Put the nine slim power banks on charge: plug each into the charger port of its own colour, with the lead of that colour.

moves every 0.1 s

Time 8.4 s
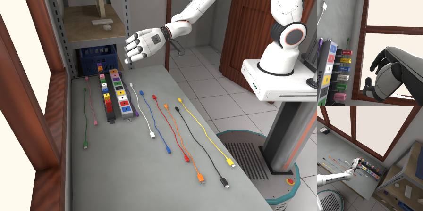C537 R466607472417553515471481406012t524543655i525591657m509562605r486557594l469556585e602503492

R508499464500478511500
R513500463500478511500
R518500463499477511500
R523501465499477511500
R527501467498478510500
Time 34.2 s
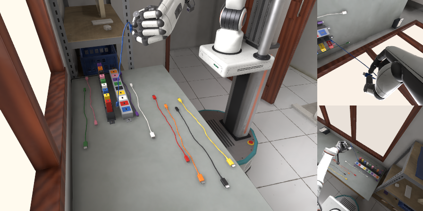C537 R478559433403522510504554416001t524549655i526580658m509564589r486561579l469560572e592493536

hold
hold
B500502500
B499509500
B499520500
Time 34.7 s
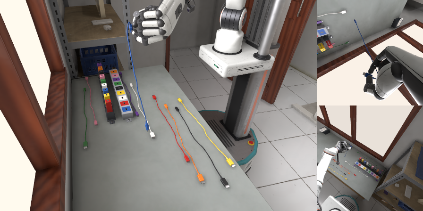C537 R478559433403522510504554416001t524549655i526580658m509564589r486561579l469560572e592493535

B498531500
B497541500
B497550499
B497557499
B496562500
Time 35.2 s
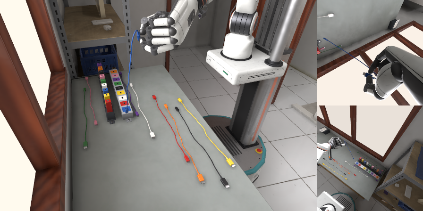C537 R487559411403522509504554416001t524549655i526580658m509564589r486561579l469560572e601493513

B496564500
B496566500
B496565500
B496564500
B496559499
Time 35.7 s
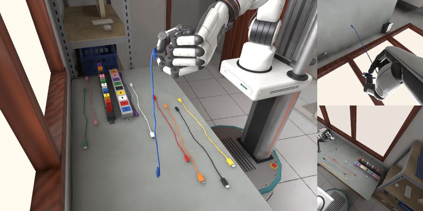C537 R500559377403522510504554416001t524549655i526580658m509564589r486561579l469560572e614493480

B496553499
B497545500
B498535500
B498525500
B499515500
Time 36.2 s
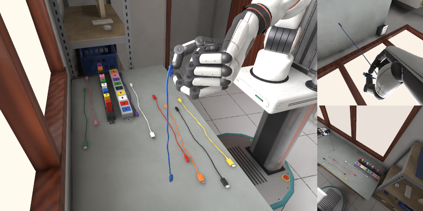C537 R508559356403521510503554416001t524549655i526580658m509564589r486561579l469560572e622493459

hold
hold
hold
hold
hold
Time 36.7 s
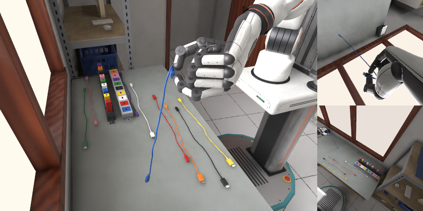C537 R509559356403522510503554416001t524549655i526580658m509564589r486561579l469560572e623493458

hold
hold
hold
hold
hold
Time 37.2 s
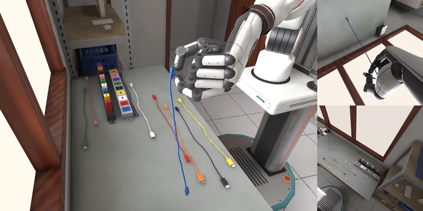C537 R509559355403522510503554416001t524549655i526580658m509564589r486561579l469560572e623493457

hold
R495500500t504515492i502486491
R488503498
R473509494500499500500
R461515494500499499500
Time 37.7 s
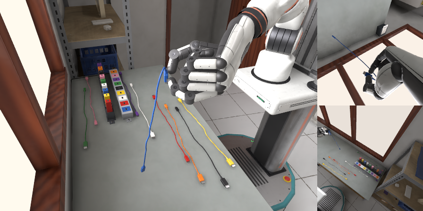C537 R503561354403522510504554416001t526549656i526580658m509564589r486561579l469560572e619495454

R460523505500500497500
R467528518500500494500
R478531529499502492500
R487532536499506490500
R491531536498508488500
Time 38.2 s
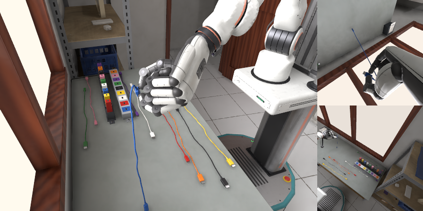C537 R487577364407534514506553416001t526549656i526580658m509564589r486561579l469560572e610498450

R492528533497507488500
R493526530501502491500
R495522526507496496500
R497515518511492501500
R499509511513489504500
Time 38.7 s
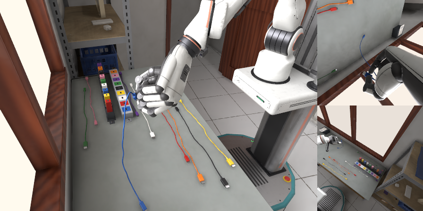C537 R484591378411543517513558420001t526549656i526580658m509564589r486561579l469560572e607498451

R500505508514488505500t501516492i503486492
R500504507513489505500
R501504506513489505500
R501504506513489505500
R500503506513489505500
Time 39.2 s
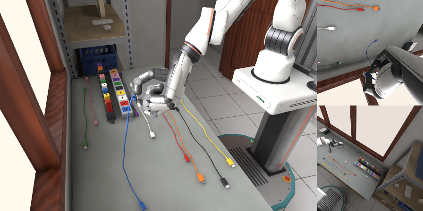C537 R483594380406532507522576439001t526549656i526580658m509564589r486561579l469560572e607498451

R500503506513489505500
R500503506513489504500
R500503505513488504500
R501502505513489504500
R501502504513489504500
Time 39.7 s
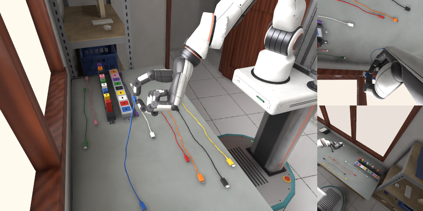C537 R483596382403524491526591468001t526549656i526580658m509564589r486561579l469560572e607498451

R501501504513489505500
R501501505513489505500
R501501504513489504500
R500501504513489504500
R500501504514489504500
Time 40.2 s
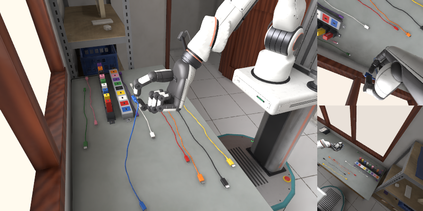C537 R483597382405520475521598498001t526549656i526580658m509564589r486561579l469560572e607498451

R500501504514489505500
R501501504513489505500t500516492
R501501504513489504500
R500500504513489504500
R499501504513489505500
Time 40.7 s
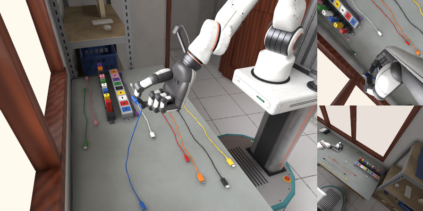C537 R483598383411521459511596527001t524549656i526580658m509564589r486561579l469560572e607498451

R500501504513489505500
R500501504513489504500
R500500504514489504500
R500500503514489505500
R500500503513489505500
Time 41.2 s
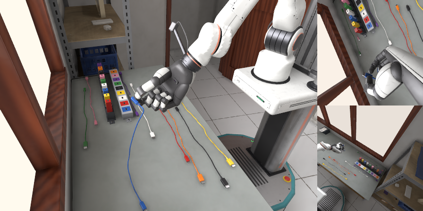C537 R483599384420526447494586551001t524549656i526580658m509564589r486561579l469560572e607498452

R500500503513489504500
R500500504514490504500
R500499504514491505500
R499499504514491505500
R499499503515491504500
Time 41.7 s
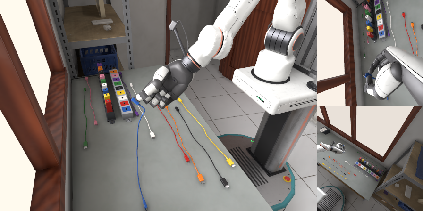C537 R483600385429535440476568569001t524549656i526580658m509564589r486561579l469560572e606498452

R499499503515491504500
R500499503515491504500
R500499504515491504500
R500499503515491504500
R500499503514491504500
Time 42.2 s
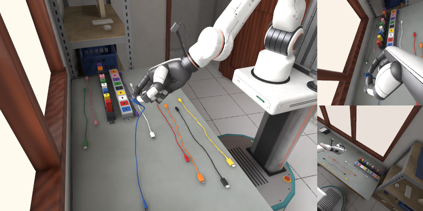C537 R483601386437549440458544579001t524549656i526580658m509564589r486561579l469560572e606499451

R500499503514491505500
R499499503515491505500
R500499502515491504500
R500499502515491504500
R500499502515491505500
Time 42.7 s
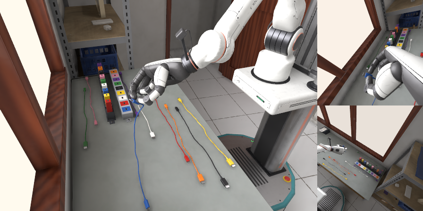C537 R483601387443561445441517579001t524549656i526580658m509564589r486561579l469560572e606499450

R500500502514491505500
R500500503514491504500
R500500503515491504500
R500499502515491504500
R500499502514491504500
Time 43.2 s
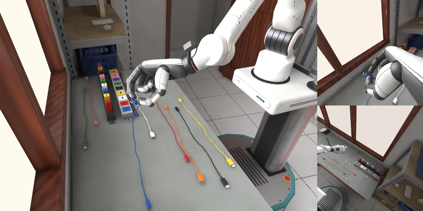C537 R483602388447571453428493570001t524549656i526580658m509564589r486561579l469560572e605499450

R500499502513491504500
R501499502508495503500
R501499501
hold
hold
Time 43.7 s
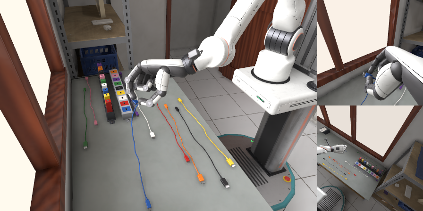C537 R482603389448575459423479560001t524549656i526580658m509564589r486561579l469560572e605499450

R500499501506495502500
R500499502513491504500
R501500502515491504500
R501500502515491504500
R501500502515490504500
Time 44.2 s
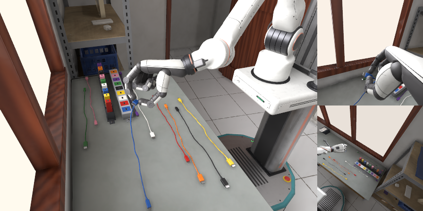C537 R482603389449580469417464543001t524549656i526580658m509564589r486561579l469560572e605499450

R500500502515490504500
R501499501514491505500
R501500501514491505500t503515492
R501501502515491504500
R501501502515491504500
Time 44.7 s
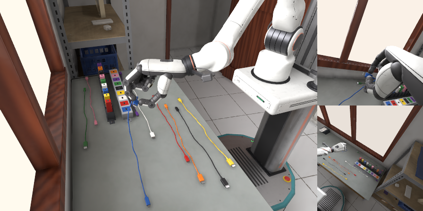C537 R482604390447583483415449515001t524549656i526580658m509564589r486561579l469560572e604500450

R501500502514490504500
R501500502514490504500
R501500502515491505500
R501500502515492506500
R501501501515492506500
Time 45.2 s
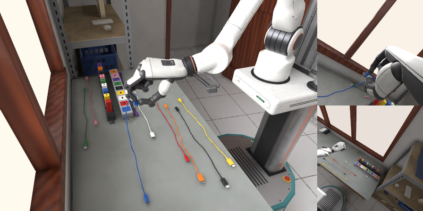C537 R482605391441581498420442484001t524549656i526580658m509564589r486561579l469560572e604500450

R500501502514492506500
R500501502514492506500
R500500502515492505500
R501500502515492506500
R501501503515491506500
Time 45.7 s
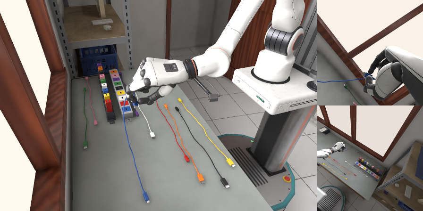C537 R481605392432573511431443455001t524549656i526580658m509564589r486561579l469560572e602500449

R501501503514491506500
R500501502514492506500
R501501502515492506500
R500501503515492506500
R500501503515492505500
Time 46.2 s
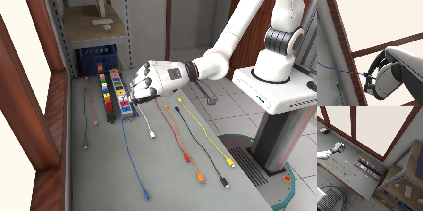C537 R481605393423562518445451432001t524549656i526580658m509564589r486561579l469560572e601501449

R501502503515492505500
R501501503514492506500
R501501504514492506500
R500501504515492505500
R500501504515491506500
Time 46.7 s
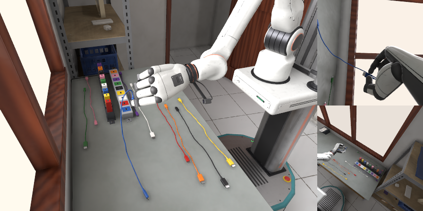C537 R480606395414547521461469413001t524549656i526580658m509564589r486561579l469560572e600501450

R500502504515491506500
R500502504514492505500
R500502504514492506500
R500503505514491506500
R500504506514491506500
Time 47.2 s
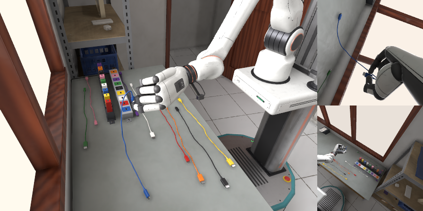C537 R480607396406530517480494402001t524549656i526580658m509564589r486561579l469560572e598502451

R500503506514491506500
R500503506515491506500
R500503506515491506500
R499504507514491506500
R499505509514491505500
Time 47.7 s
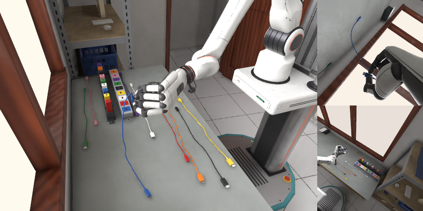C537 R479608398401514506497521402001t524549656i526580658m509564589r486561579l469560572e595502453

R497508513514490504500
R496512518513491501500
R493517527506495494500
R491521535498500488500
R489523539492503486500
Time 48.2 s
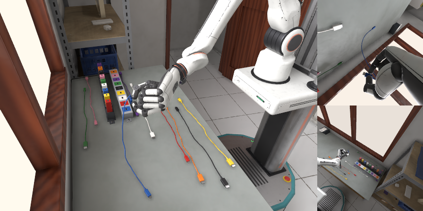C537 R476617410402519497510535407001t524549656i526580658m509564589r486561579l469560572e591503459

R488524541489504487500
R488526542489502490500
R488526543489500493500
R487527542490499496500
R486526540490499498500
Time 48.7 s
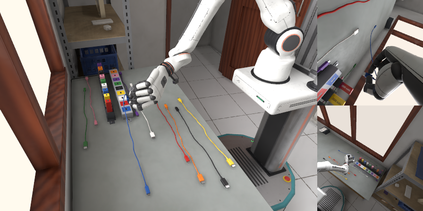C537 R469632432406535493512514402001t524549656i526580658m509564589r486561579l469560572e576512470

R486526537491499498500
R486524534492499498500
R490517523495500499500
R495509513497500500500
R499503505
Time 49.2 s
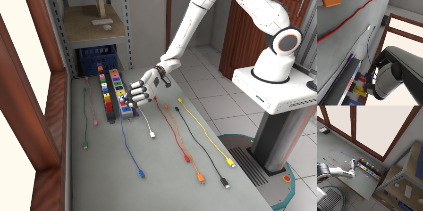C537 R463643446408536487514501401001t525549656i526580658m509564589r486561579l469560572e565524481

hold
hold
hold
hold
hold
R500499499
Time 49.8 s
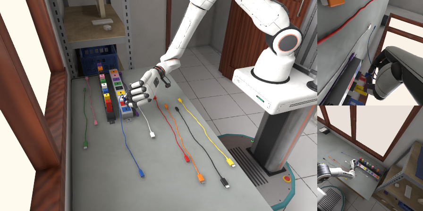C537 R463644447408536487514501401001t525549656i526580658m509564589r486561579l469560572e564524482

hold
hold
hold
R501493499501500500500
R500484498504500501500
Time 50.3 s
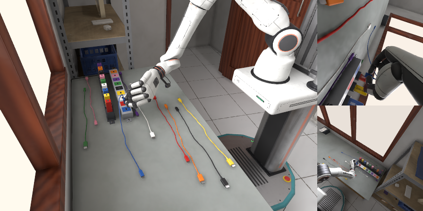C537 R463643446408536487514501401001t525549656i526580658m509564589r486561579l469560572e565524481

R500470497508499502500
R499458496510499504500
R499451494511499504500
R499449494512499504500
R498449495513499504500
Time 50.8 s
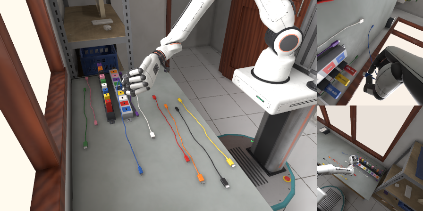C537 R462621444405531492515521403001t525549656i526580658m509564589r486561579l469560572e581509476

R498450494513499504500
R498450494513499504500
R499450494512499504500t503516491
R499449495512499504500
R499449495512499504500
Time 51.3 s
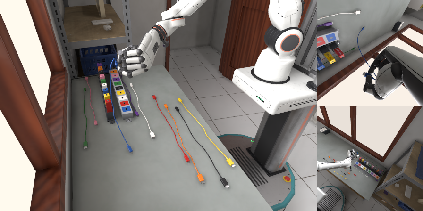C537 R460594441403525496515545412001t525549655i526580658m509564589r486561579l469560572e600498472

R498450495512499504500
R498450495512499505500
R499454496511500505500
R499458496510500505500
R500470497508500503500
